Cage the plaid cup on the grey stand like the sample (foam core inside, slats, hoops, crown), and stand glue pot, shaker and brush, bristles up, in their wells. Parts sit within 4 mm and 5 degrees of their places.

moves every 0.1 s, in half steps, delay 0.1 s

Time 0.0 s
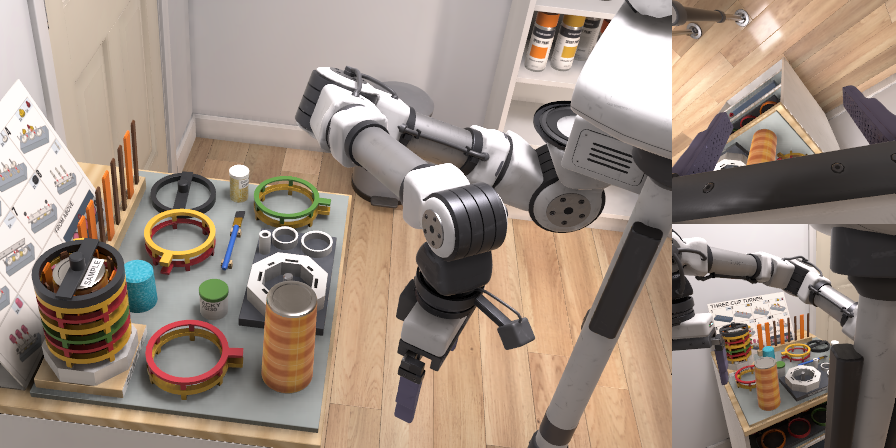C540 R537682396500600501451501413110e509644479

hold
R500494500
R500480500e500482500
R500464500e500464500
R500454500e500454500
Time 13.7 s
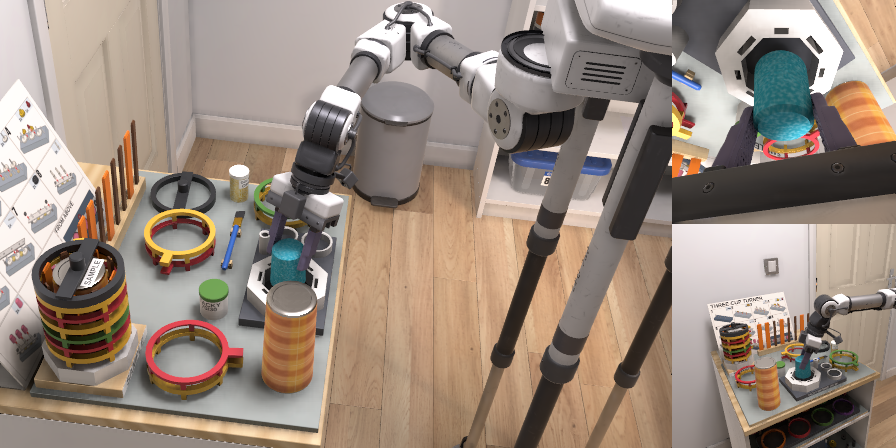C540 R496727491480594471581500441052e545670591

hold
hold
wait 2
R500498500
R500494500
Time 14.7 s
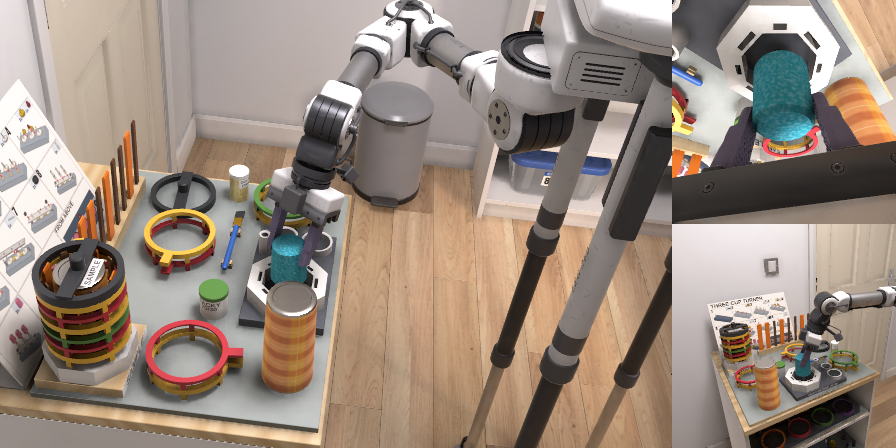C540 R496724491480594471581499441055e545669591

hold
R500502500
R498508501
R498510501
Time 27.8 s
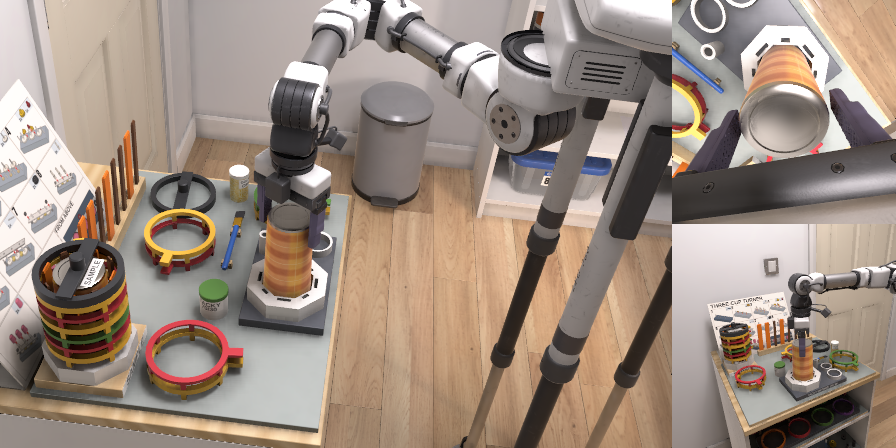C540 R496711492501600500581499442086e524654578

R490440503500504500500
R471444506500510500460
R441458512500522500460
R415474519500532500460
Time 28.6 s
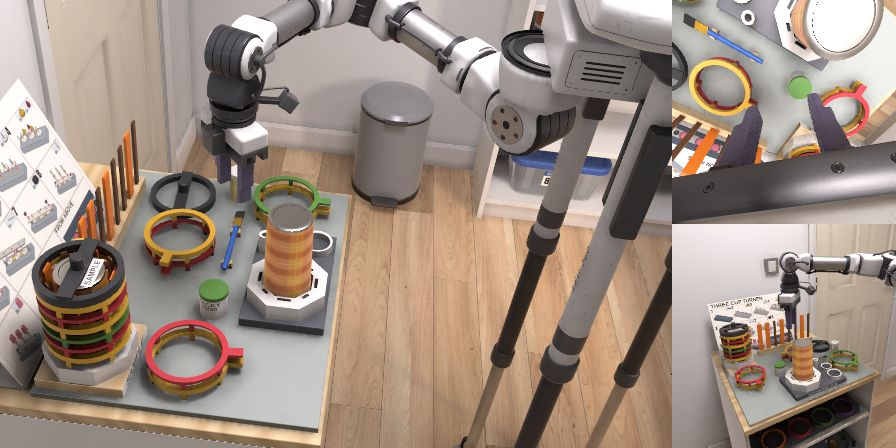C540 R471696497501600500558500419046e521646573

R398502521500538500500
R398502521501538502500
R399502522501538502500
R398500521501538502500
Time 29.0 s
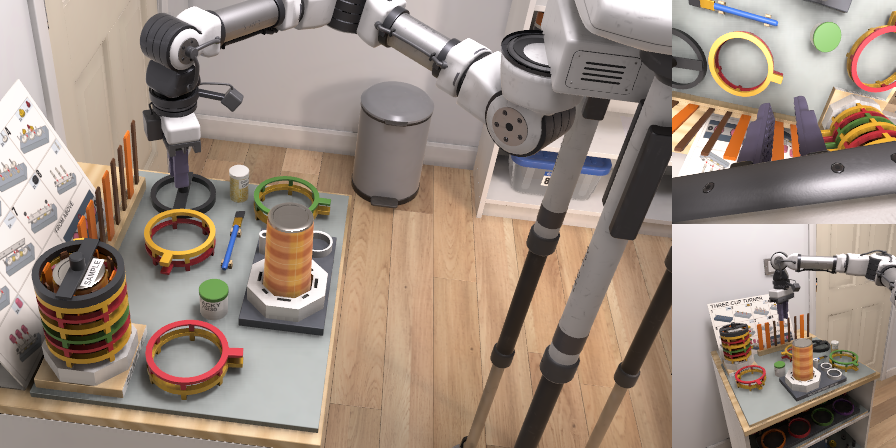C540 R449697502501600501533500406021e514645566

R398502521501538502500
R400508520501538502500
R401514521499538503500
R412522518499534503500
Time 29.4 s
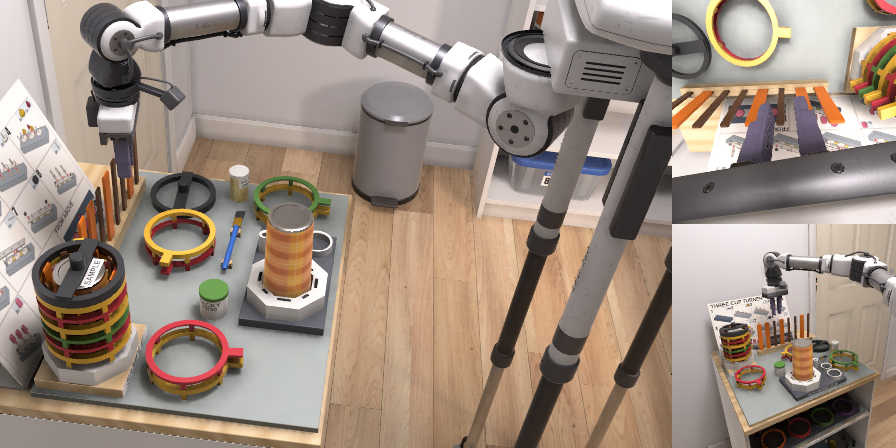C540 R428697506501600501506501400021e506646554

R438534511501524502500
R465534507501512502500
R484520504501504502500
hold
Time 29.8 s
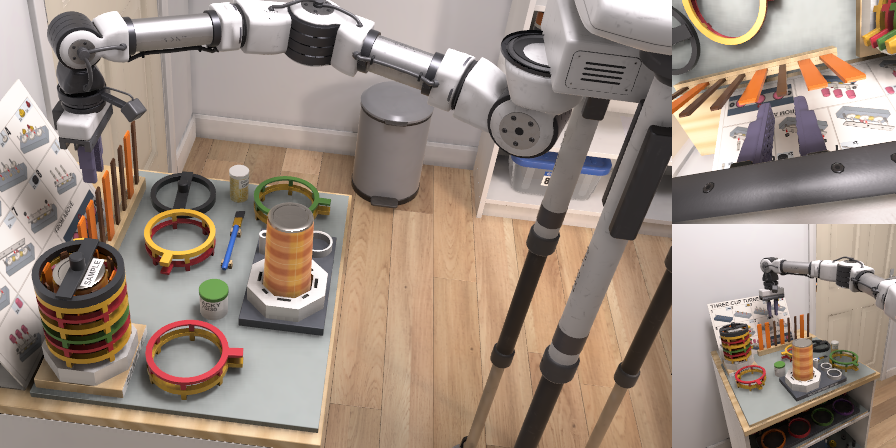C540 R417703509500600501491501400021e501649543

hold
R504514500500500500500
R510528502
R510536502
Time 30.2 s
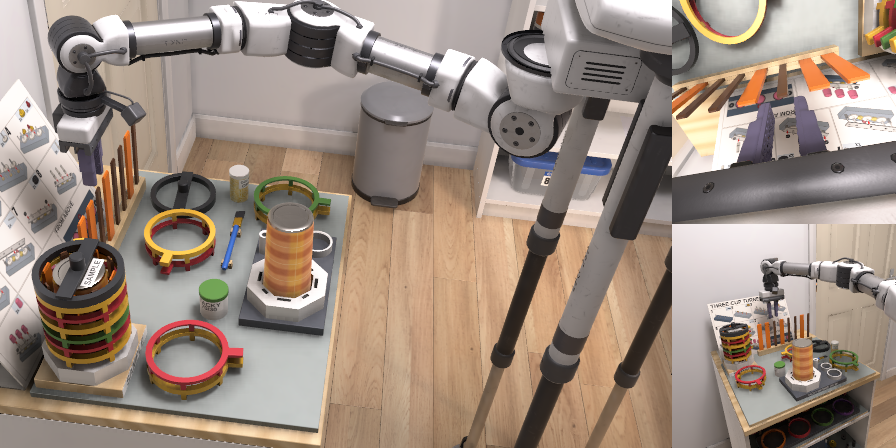C540 R417705509500600501491501400021e500650543

R507534501
R504532498
R500528500
R498516501
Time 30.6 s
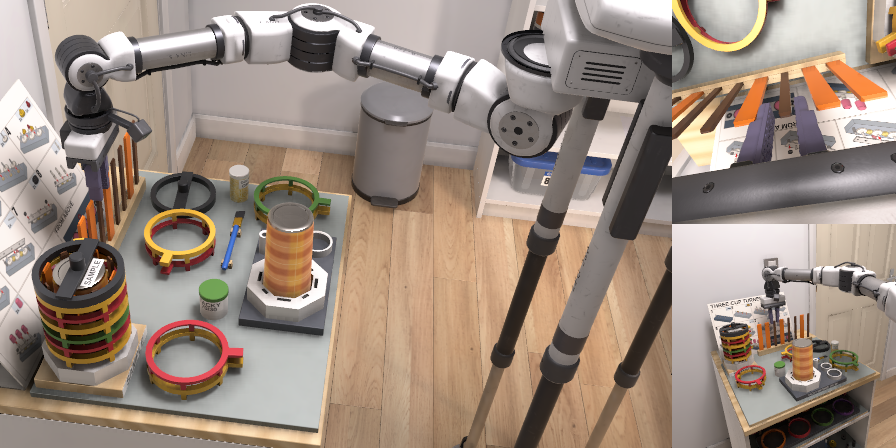C540 R419712509500600501491501400021e501654546

hold
hold
R500500500500500500479
hold
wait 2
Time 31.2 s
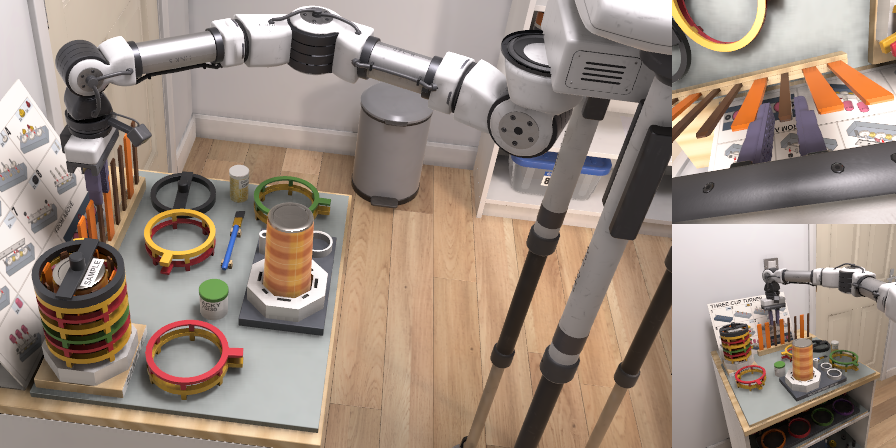C540 R418714509500600501491501400021e501655546

hold
hold
R500488500
R500468500
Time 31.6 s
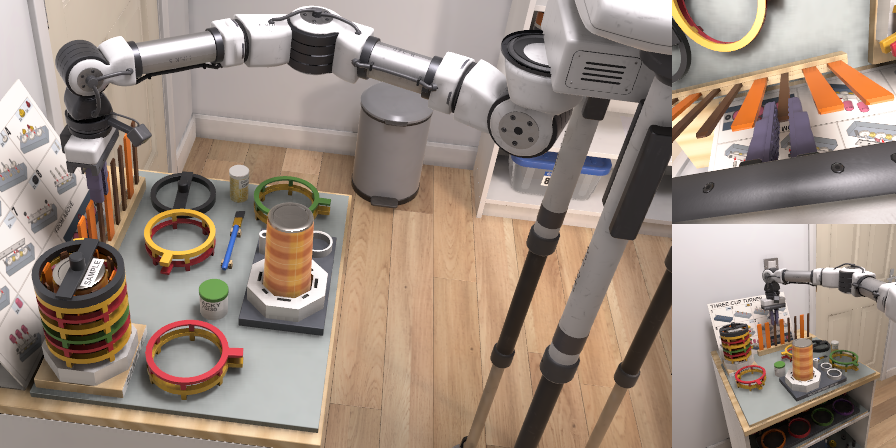C540 R418714509500600501491501400011e501655546

R504452500
R512444501500498500500
R531448504500492500500
R560456508500486500500
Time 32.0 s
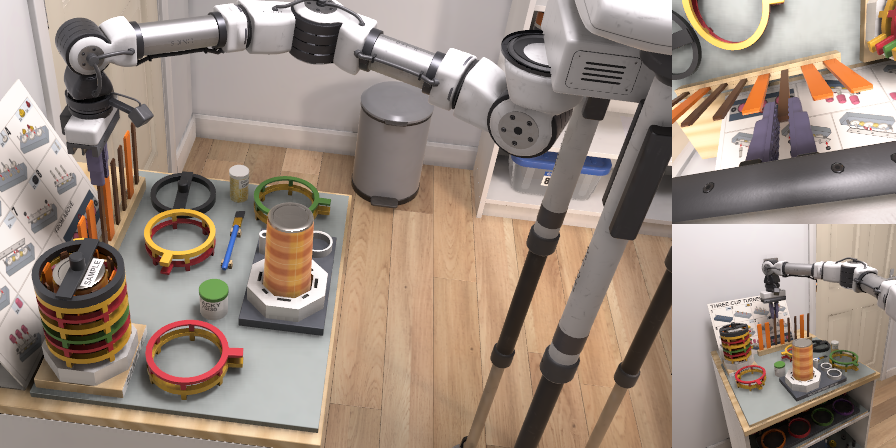C540 R420703509500600501492501400011e502650547

R586468510501480497500
R602478511501476497500
R608486510499476498500
R609488512499476498500
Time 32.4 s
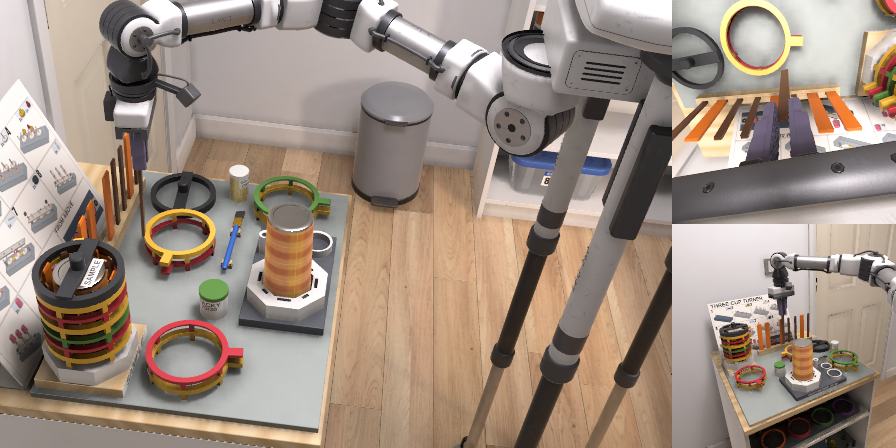C540 R438697511500600501507501400011e511646561

R609490512499474498500
R609490512501474497500
R609490512501474497500
R609490512501474497500
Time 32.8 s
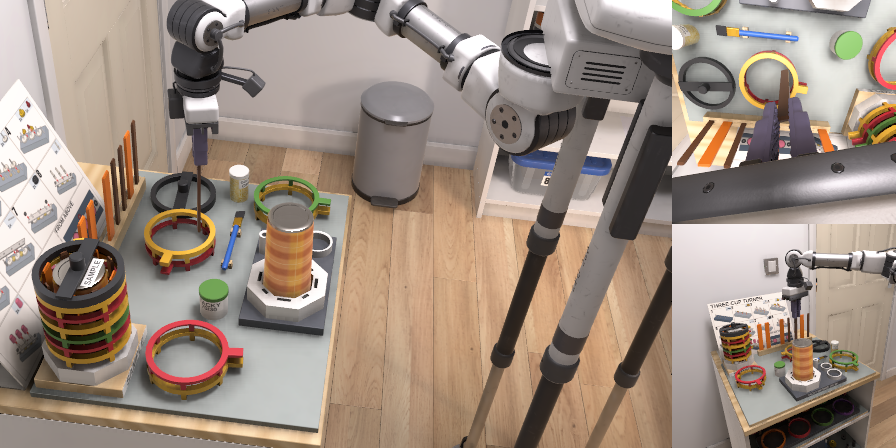C540 R461695513500600501525501403011e524644576

R609492512499474498500
R609492512499474498500
R609490503501474497500
R606490488501474497500
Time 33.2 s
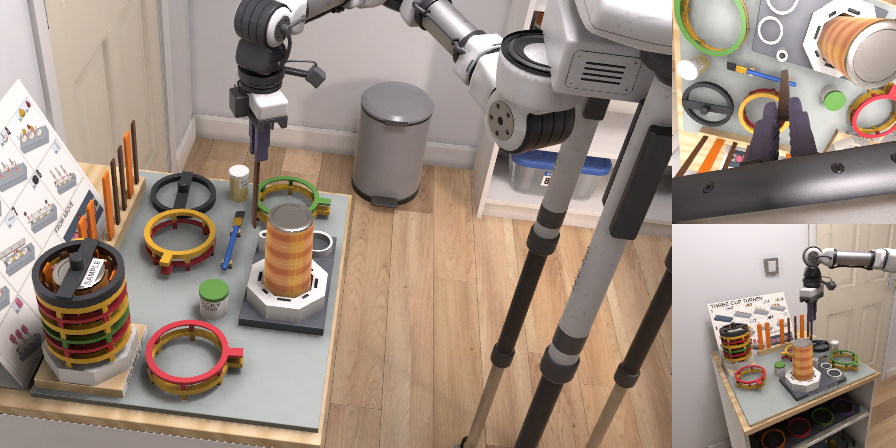C540 R482693516500600501541501409011e538644586

R601492469499474498500
R592494446499474498500
R571506441501476497500
R543530453501484497500
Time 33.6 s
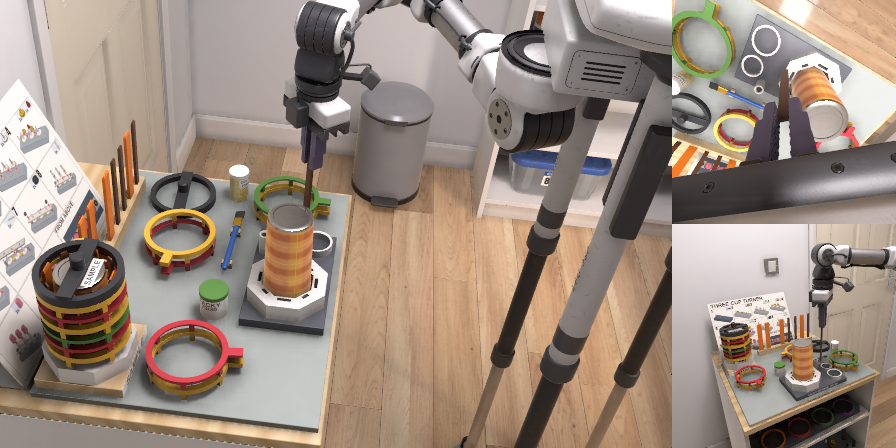C540 R505691508501600501559501419011e544643589

R518542469499492498500
R498536479497496499500
R491522487
R493510495
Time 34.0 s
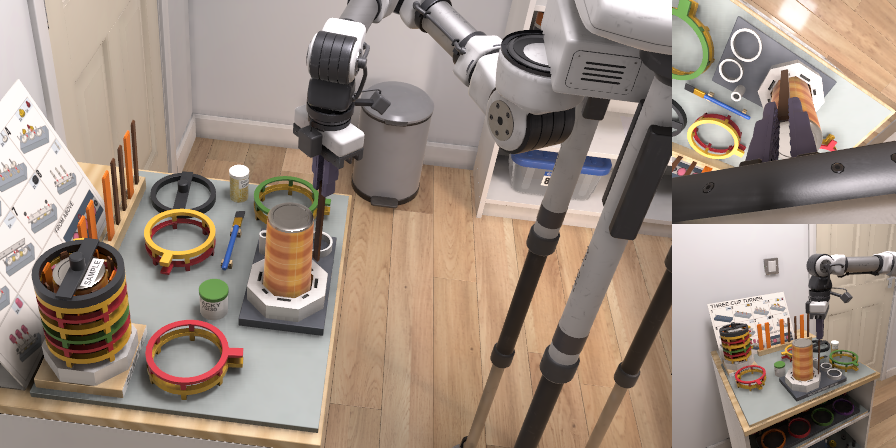C540 R508698502502600501564500423011e538645586

hold
hold
R499500498
R495500496
R495502494501500502500
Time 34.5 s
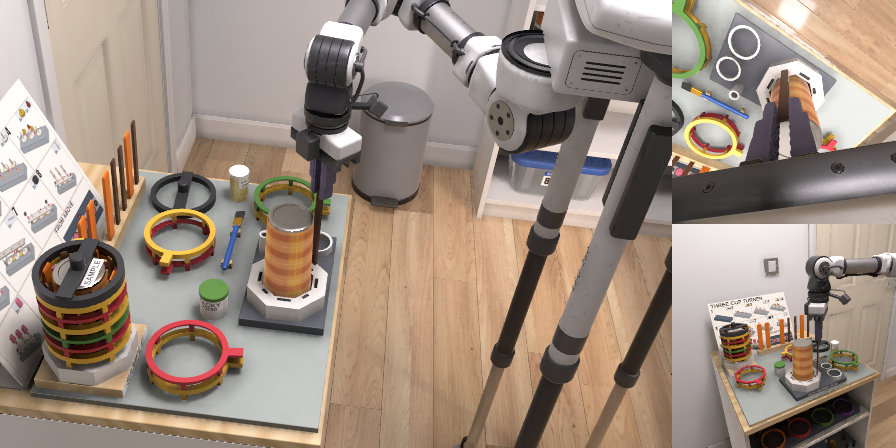C540 R507699501502600501564500423011e537646586

R495504494
R495504496
R496506497
R499510498
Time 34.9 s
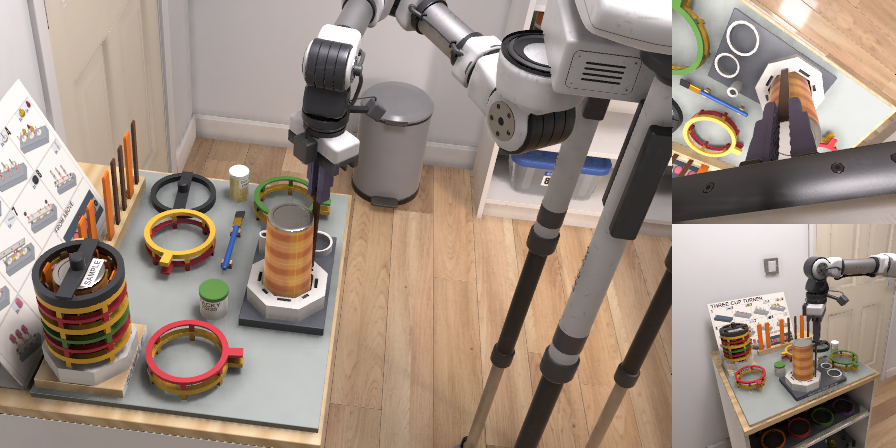C540 R506700500501600501564501423011e536646585

R500510500
R500510500
R500510500
R500512500
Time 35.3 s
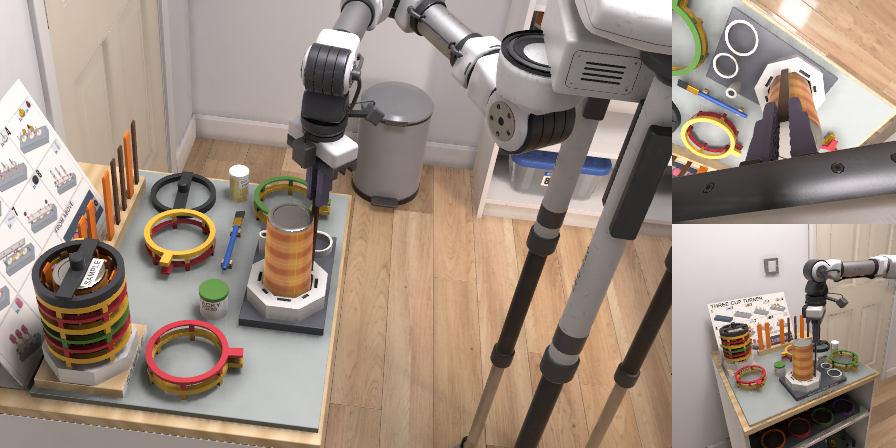C540 R506702500501600501564500423011e535647585

R500512500
R500512500
R500510500
R500510500
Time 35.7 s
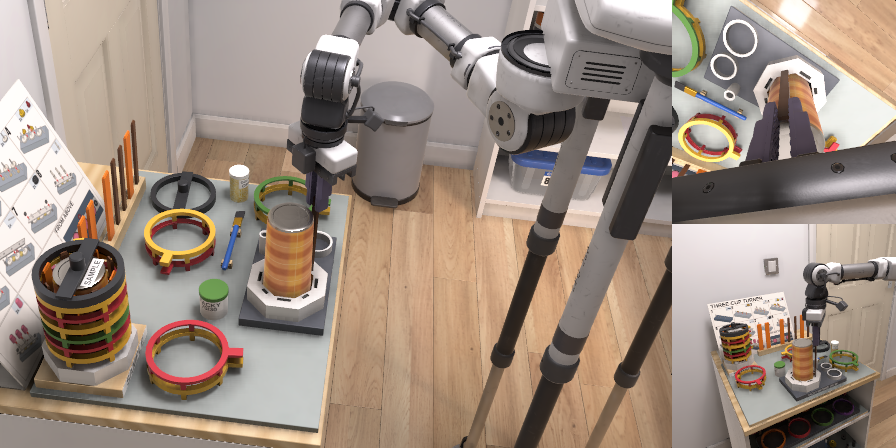C540 R506704500501600501564500423011e535648585

R500510500
R500510500
R500512500
R502512499
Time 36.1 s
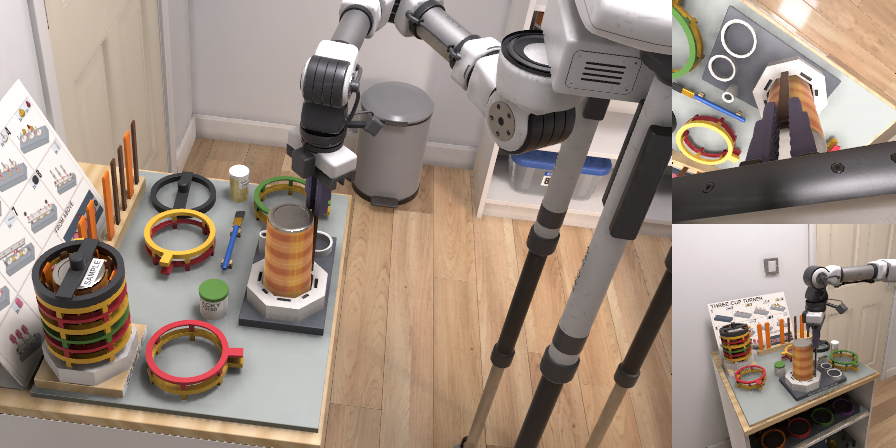C540 R506706500501600501564500423011e535649585

R500510500
R500510500
R500510500
R500500500
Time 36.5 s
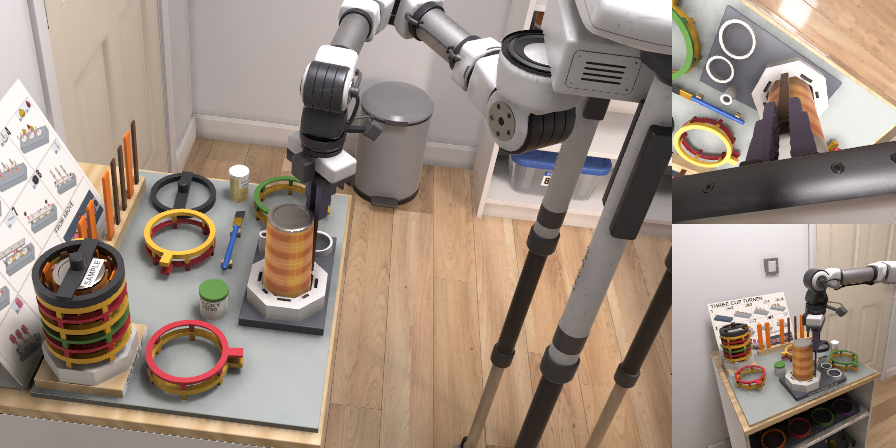C540 R506708500501600501564500423011e535650585

hold
hold
hold
hold
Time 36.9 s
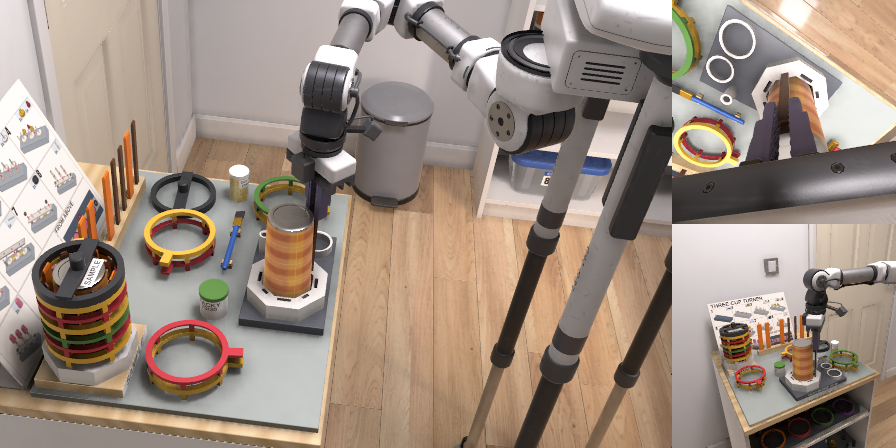C540 R506708500501600501564500423011e535650585

hold
R500500500500500500510
R500500500500500500509
hold
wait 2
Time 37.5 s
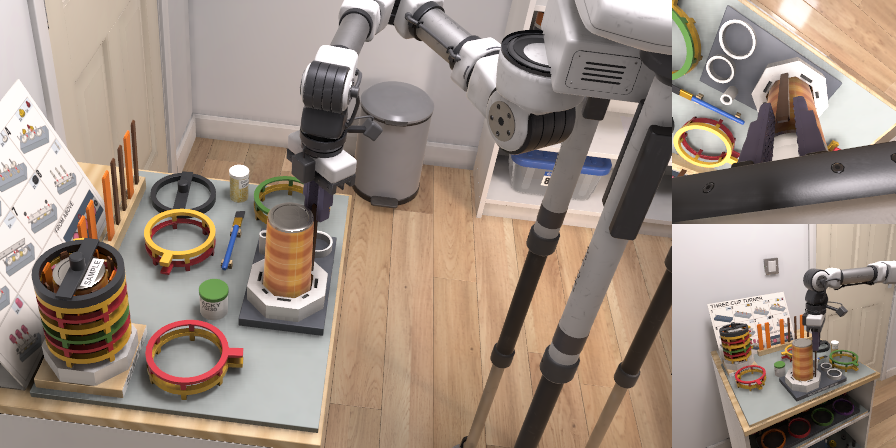C540 R506708500501600501564500423020e535650585

hold
R500488500
R500466500
R487452500500504500500
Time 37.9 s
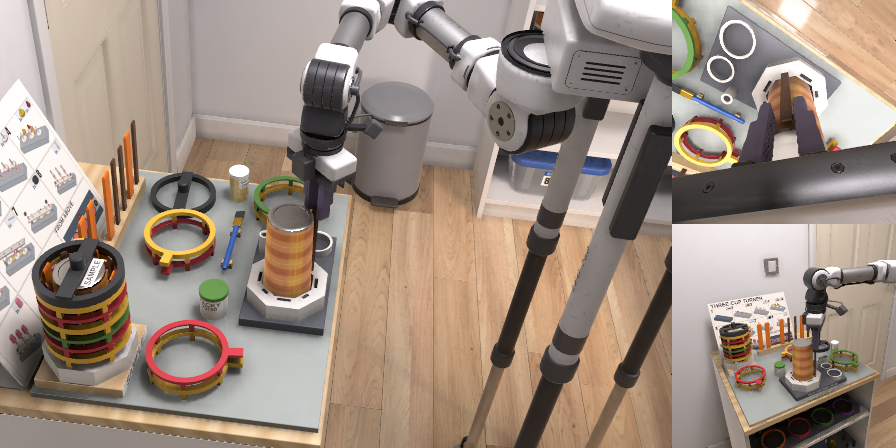C540 R506706500501600501564500423020e535649585

R464450500500510500500
R436460499500516500511
R411474498500522500500
R396488499500526500500
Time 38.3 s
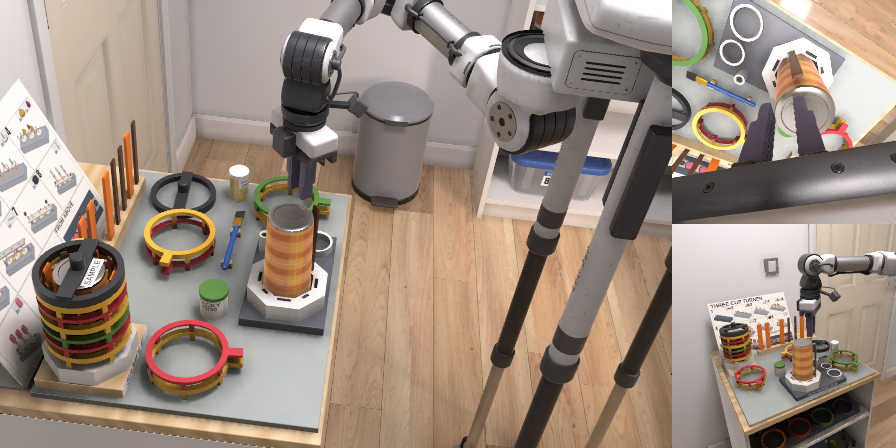C540 R496697500501600501557501418020e533645583

R390496500500528500500
R390500500500528500500
R389502498501528502500
R389502498499528503500
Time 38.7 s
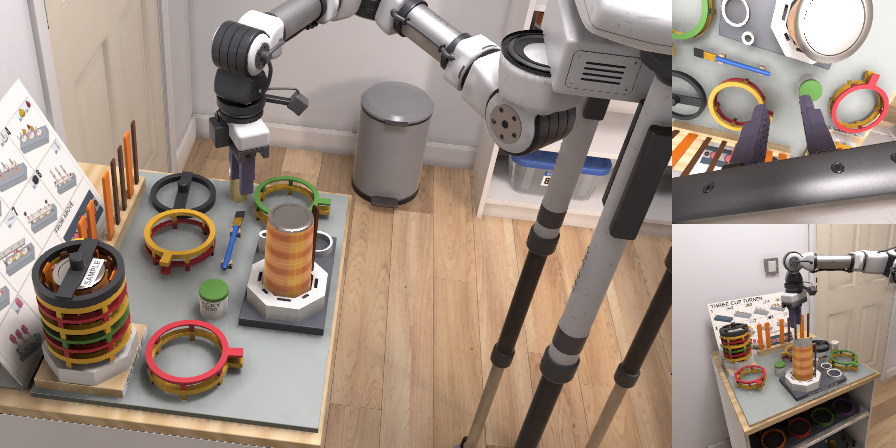C540 R473696500502600501539500408031e524643576

R389502498499526503500
R389502498499526503500
R389502498501528502500
R389504498501528502500
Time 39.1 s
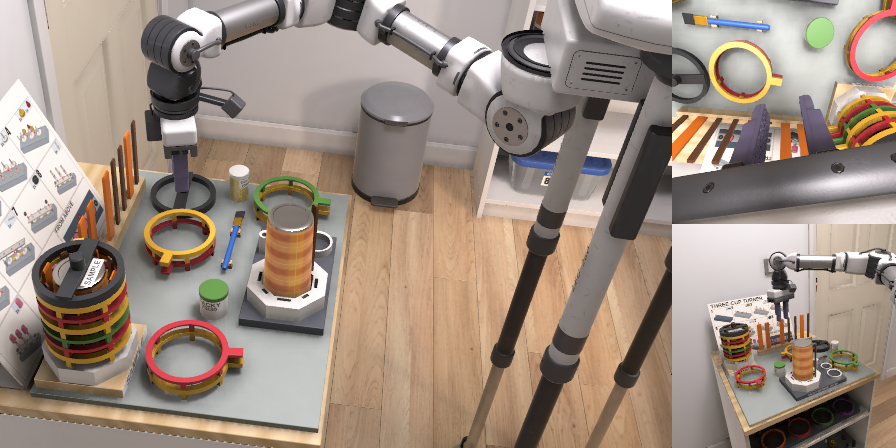C540 R450696500502600501520501402031e514644565

R389504498499528503500
R392508499499528503500
R394516500501526502500
R412526500501520502500
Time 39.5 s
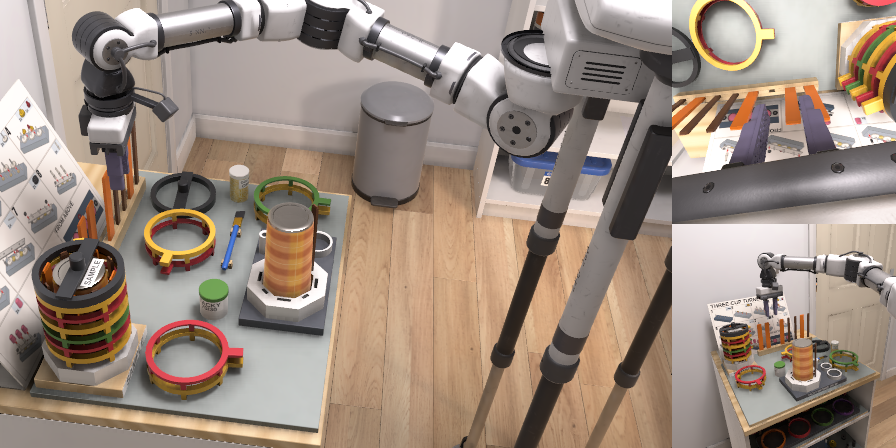C540 R427697500502600501500501400031e504645550

R443536498501514502500
R469532500501508502500
hold
R497504499
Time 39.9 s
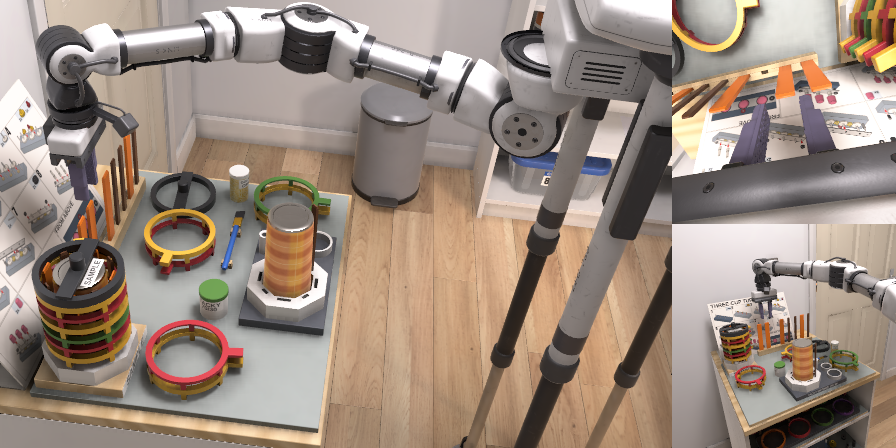C540 R416703500501600501490501400031e498649536

hold
hold
R503514501
R504526500
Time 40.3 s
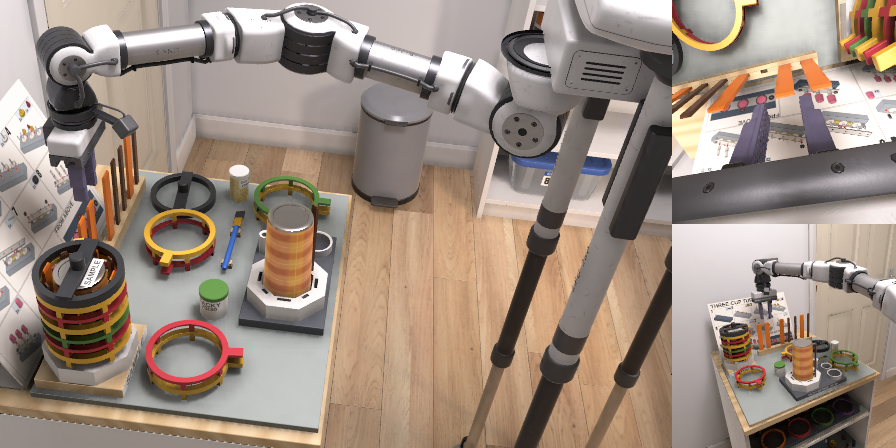C540 R416704499501600501491501400031e498649536

R506536499
R508536498
R508534498
R506528499
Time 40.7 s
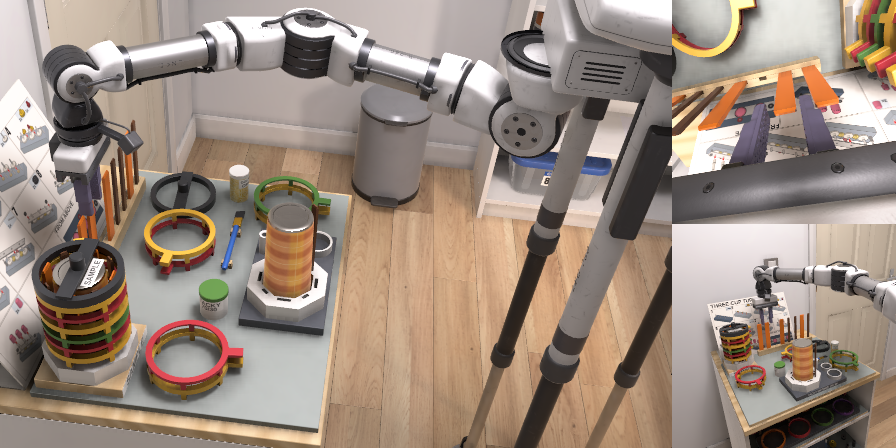C540 R418711499501600501491502400031e498652539

R504516498
hold
R500500500
R500500500500500500469
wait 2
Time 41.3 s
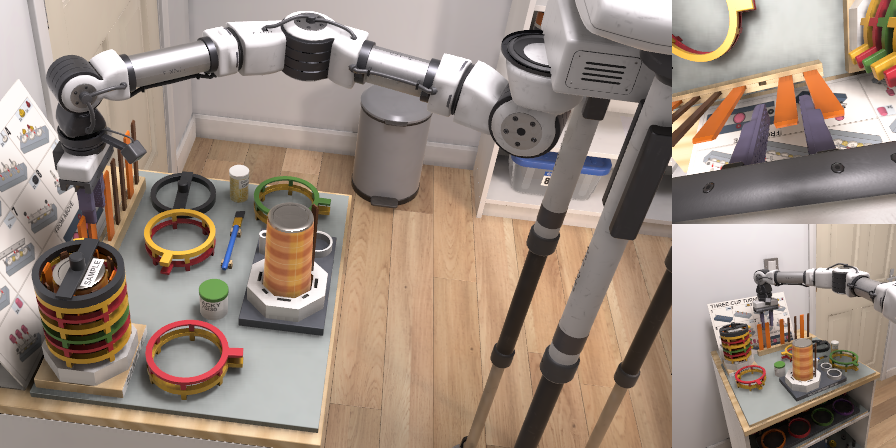C540 R418714499501600501491501400031e499654540

hold
hold
hold
R500496500
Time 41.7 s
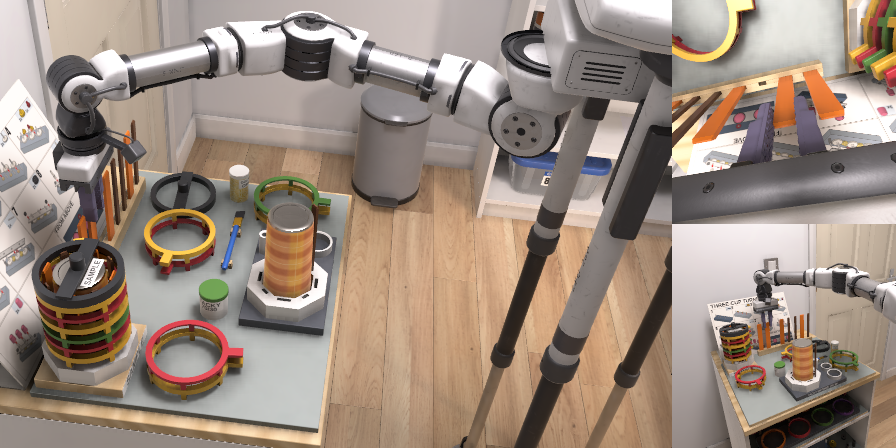C540 R418714499501600501491501400021e499654540

R500478500
R500458500
R507446496
R519444493
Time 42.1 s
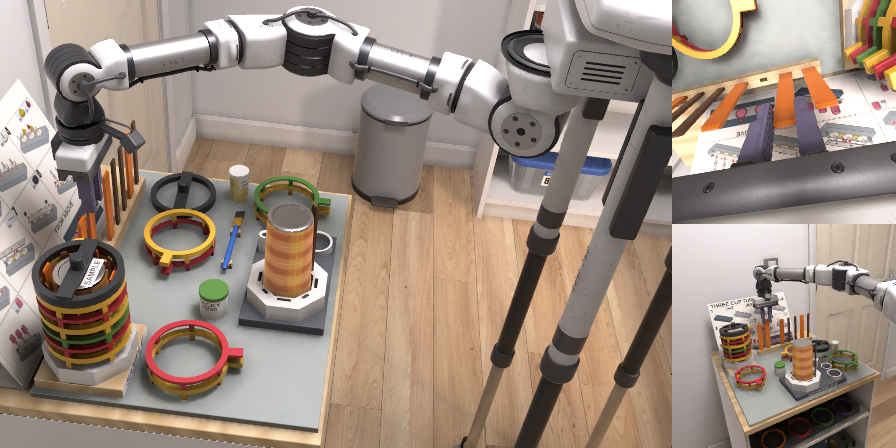C540 R418708499501600501491501400021e499652540

R545452484
R574464473
R594476468
R601484464
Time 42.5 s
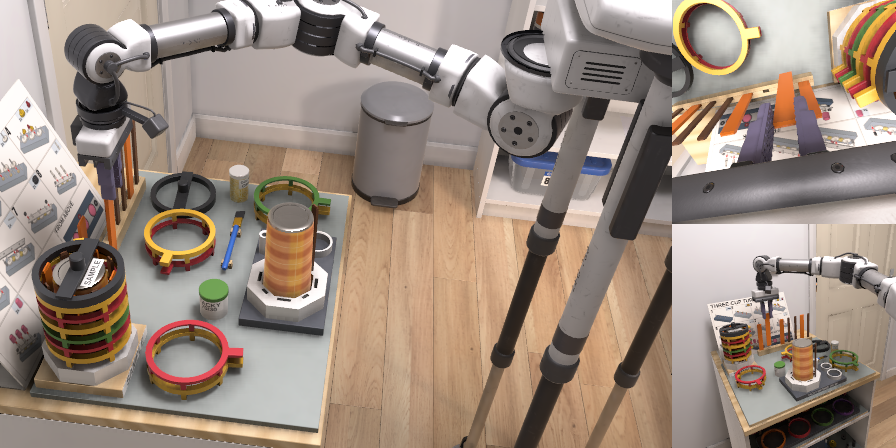C540 R430699494500600501491501400021e502646546

R604488462498500496500
R606490462
R606492462
R606492462501500497500
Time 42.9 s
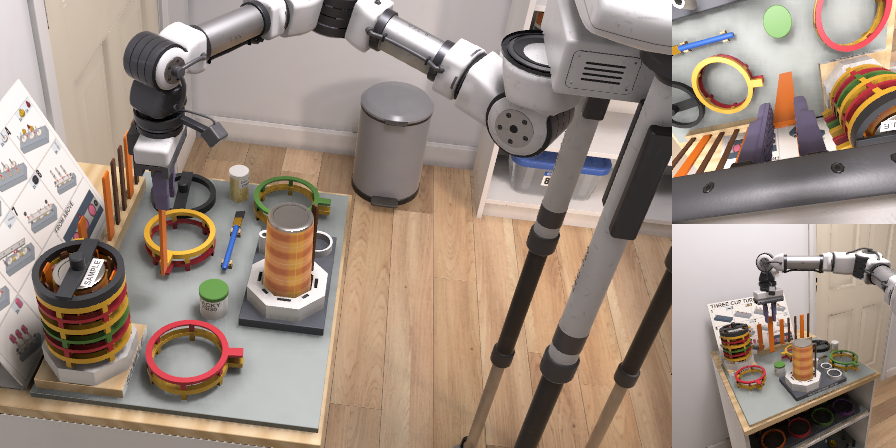C540 R449697487501600501491501400021e508643556

R606492462
R606492462
R605492460498500496500
R603492461
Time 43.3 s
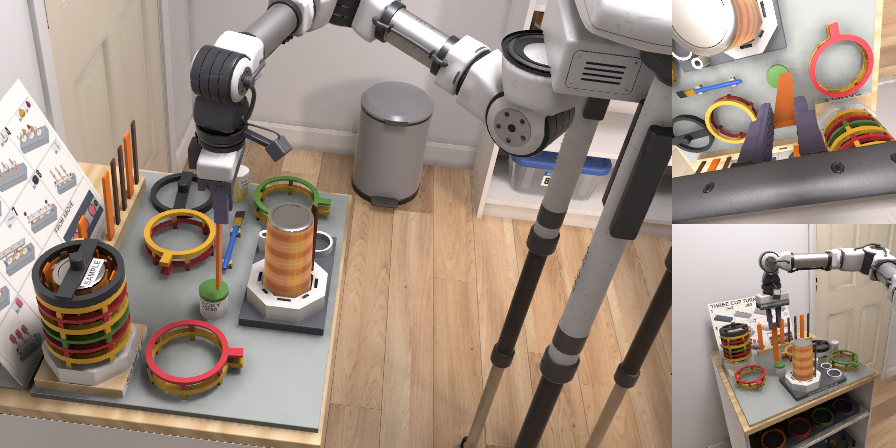C540 R474694478502600501491501400021e511640560

R605492464
R605492473
R602490502
R594490535500500496500
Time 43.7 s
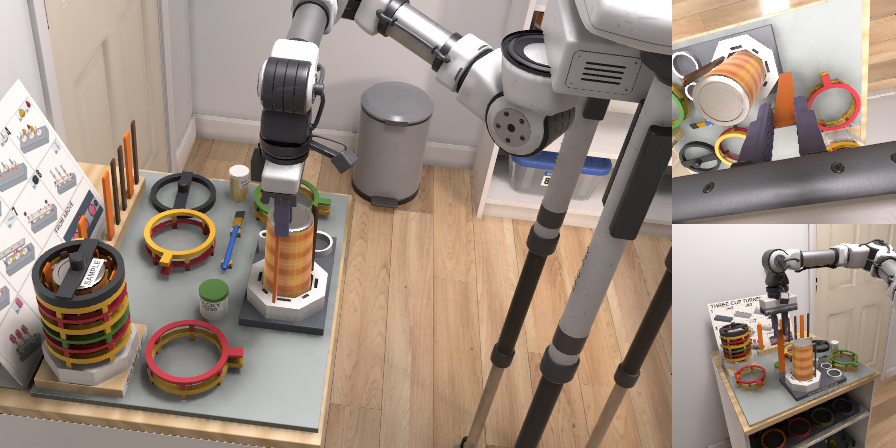C540 R496692472502600501491501400021e513636560

R577492568
R559500584
R539520572
R520538548
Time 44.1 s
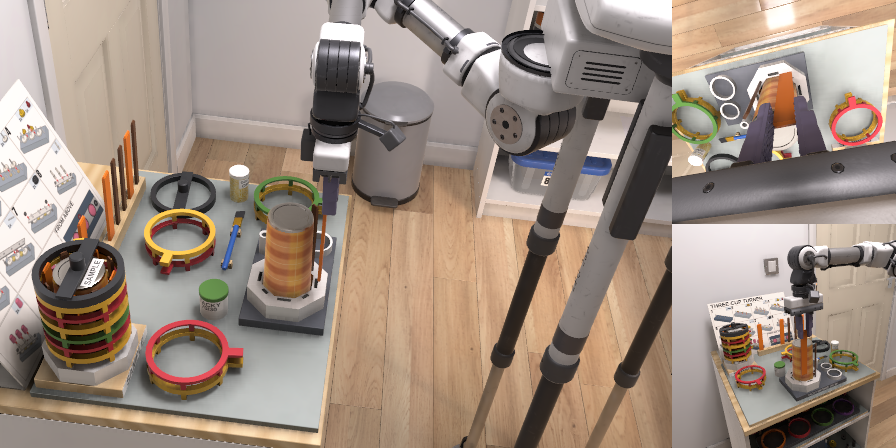C540 R511692486504600500491500400021e524637573

R498540523
R487530509
R487516502
hold
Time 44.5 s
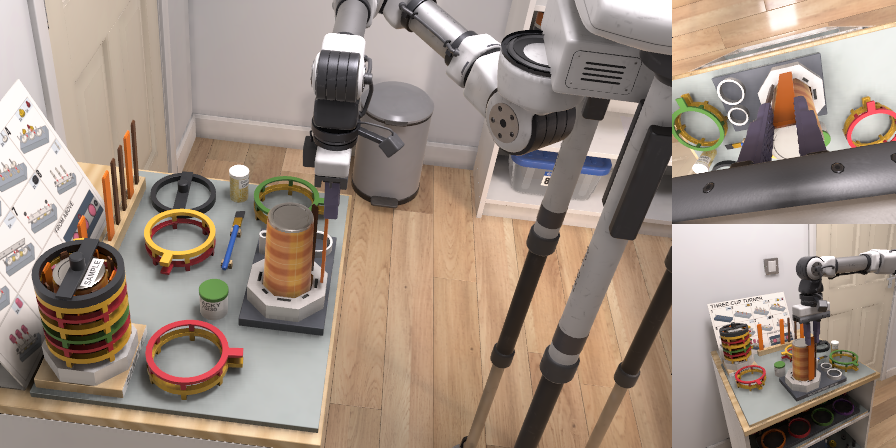C540 R511699491505600500491501400021e529642579

hold
hold
R498500501
R494502501
R489504501499502498500
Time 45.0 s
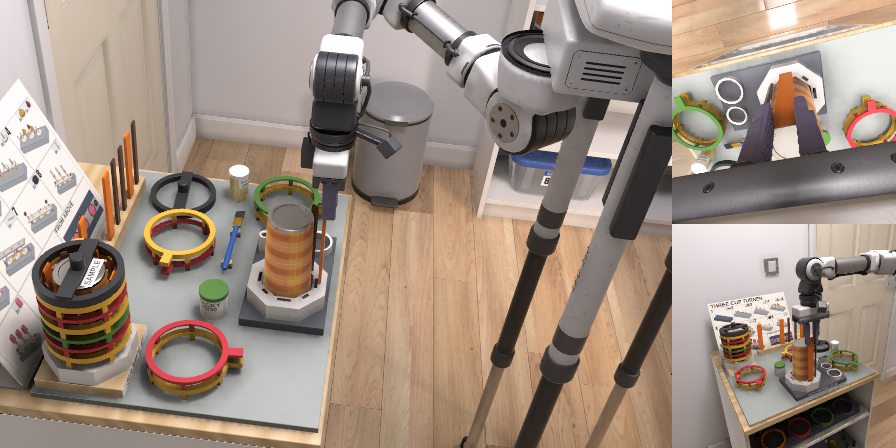C540 R511699491504600500491501400021e529642579

R491504500
R496504500
R497506499
R500510500
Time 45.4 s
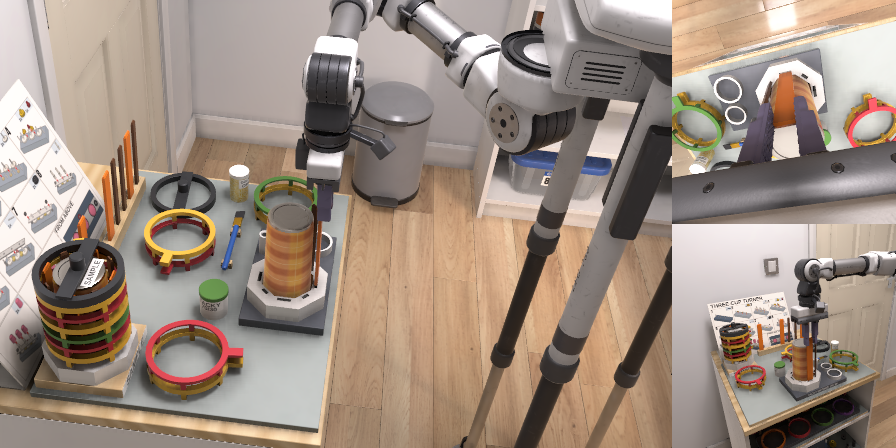C540 R509700491505600500490500401021e528643579

R500510500
R500510500
R500510500
R500512500
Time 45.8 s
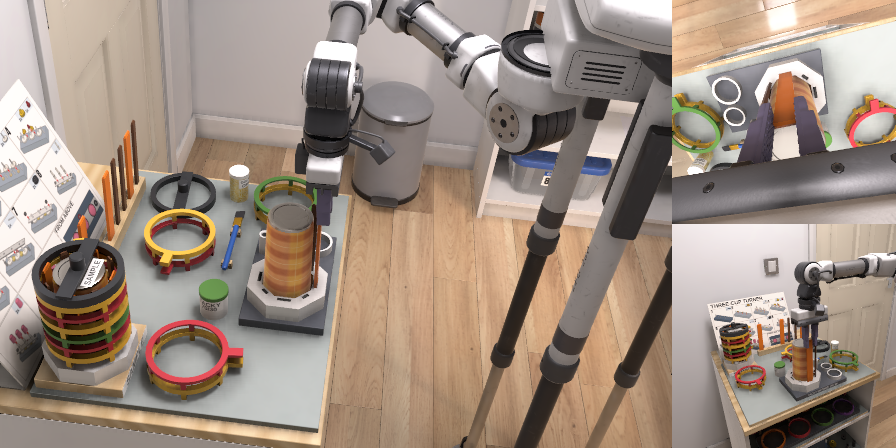C540 R509702491505600500490501401021e528644579

R500510500
R500510500
R500510500
R500510500
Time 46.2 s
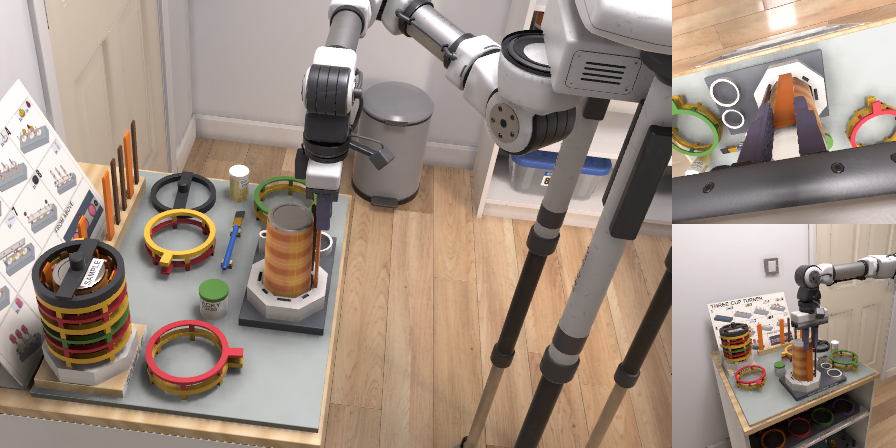C540 R509704491505600500490500401021e528645579

R500510500
R500510500
R500510500
R500510500
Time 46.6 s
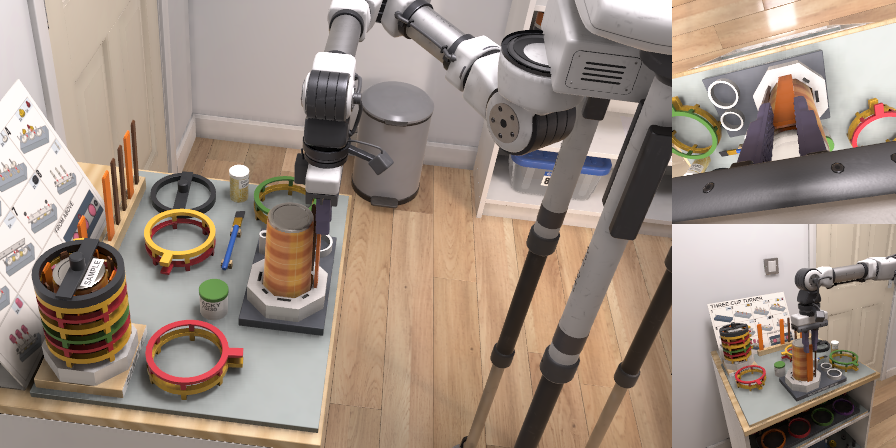C540 R509707491505600500490500401021e528646579

R500510500
R500510500
R500510500
R500500500
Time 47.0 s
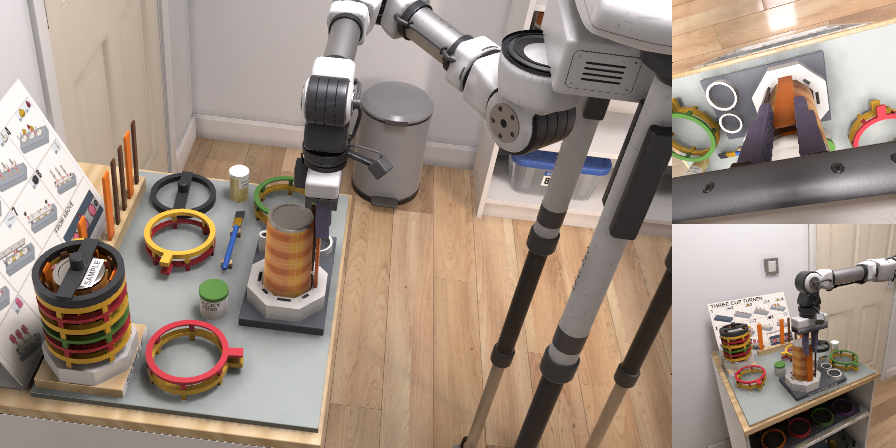C540 R509709491505600500490500401021e527647579

hold
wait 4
R500500500500500500510
R500500500500500500509
hold
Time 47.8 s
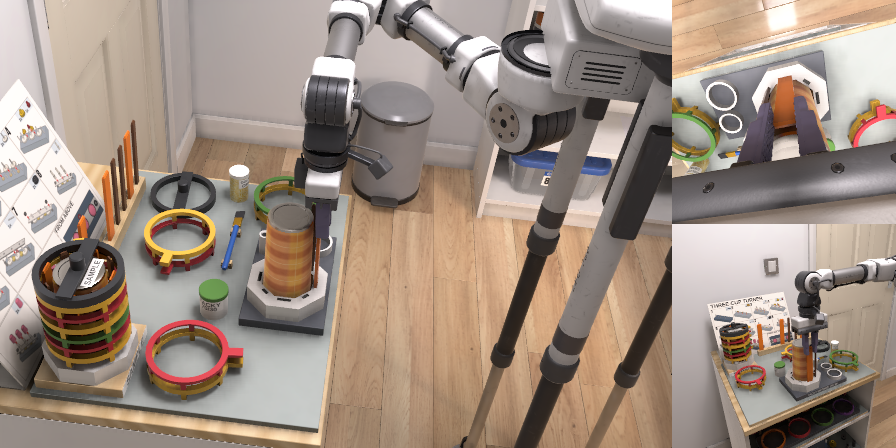C540 R509709491505600500490500401021e527647579

hold
hold
hold
R500496500
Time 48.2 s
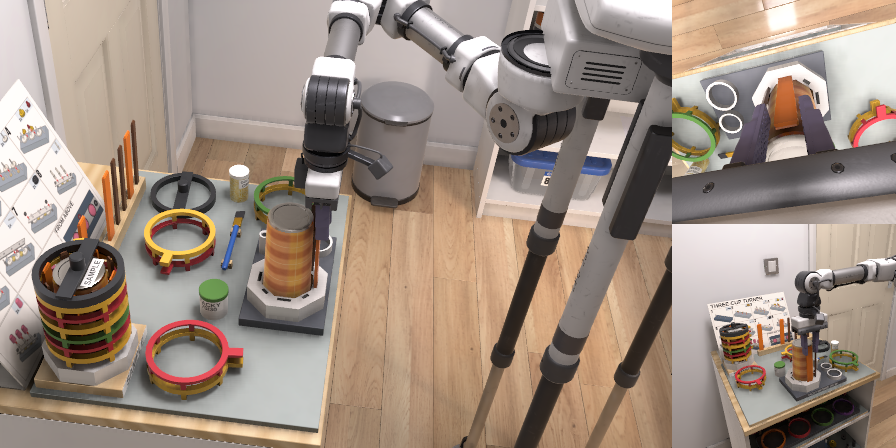C540 R509709491505600500490500401030e527647579

R500478500
R496458502
R481450507
R459454516500500500491
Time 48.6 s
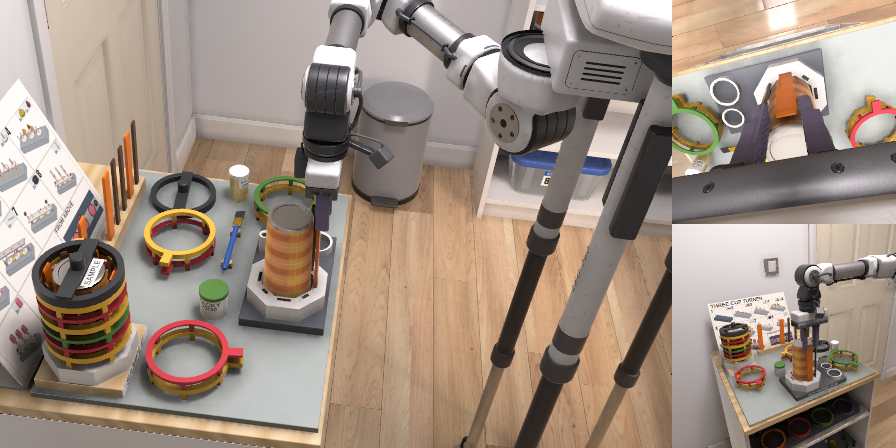C540 R508703491505600500490500401030e528645579

R433468527
R413480536
R404492540501500502500
R402498541
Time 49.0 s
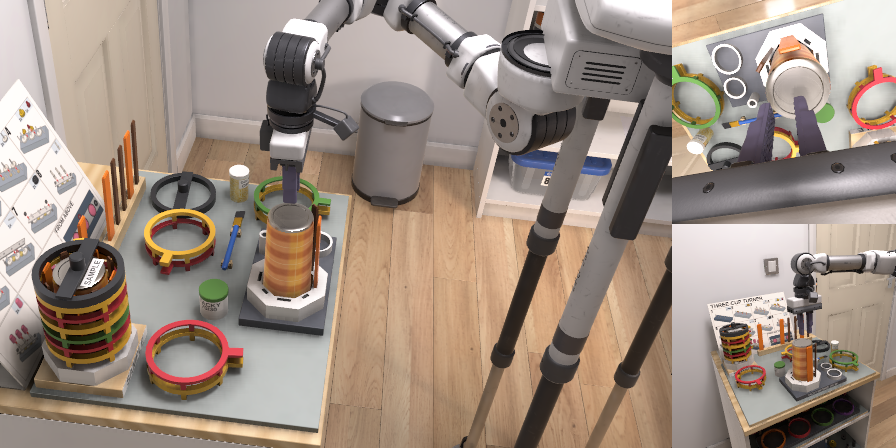C540 R493696497505600500490500401021e529643580

R402500541
R402500541499500503500
R402502541
R402502541502500504500
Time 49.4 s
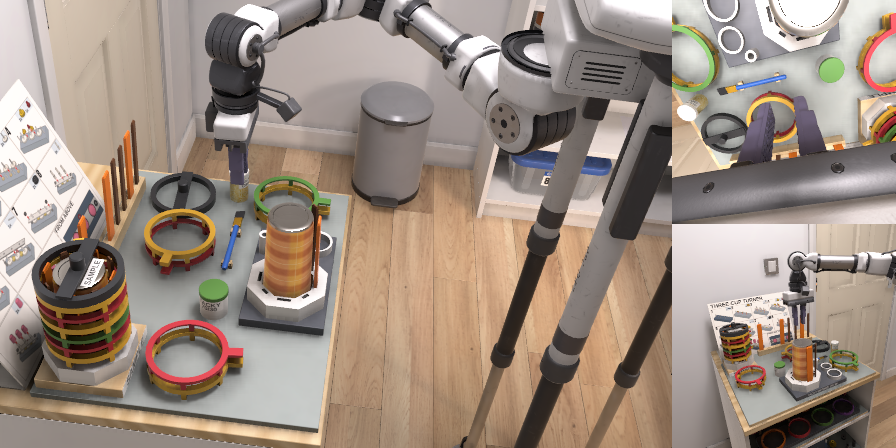C540 R472696506504600500490500401021e526645578

R402502541
R401500539
R402502541499500503500
R402502541500498504500
